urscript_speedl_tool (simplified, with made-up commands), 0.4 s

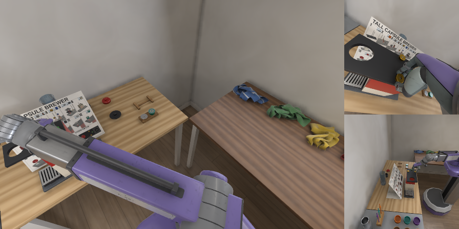R -521 587 380, -1 100 -1, -41 1 91, 20, tips 13 30 121, 24 64 123, 6 65 123, -8 28 69, -16 30 60. Base. Camera 894, 0 75 66, 100 0 0

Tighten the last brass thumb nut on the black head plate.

speedl(in_tool([0.001, 0.001, 0.000, 0.00, 0.00, 1.88]), a=5)
rq_move(242)
set_thumb([0.000, 0.000, 0.000])
set_index([0.000, 0.000, 0.000])
set_middle([0.000, 0.000, 0.000])
set_ring([0.001, -0.001, -0.008])
set_little([-0.002, 0.002, -0.003])
set_base([0.000, 0.000, 0.000])
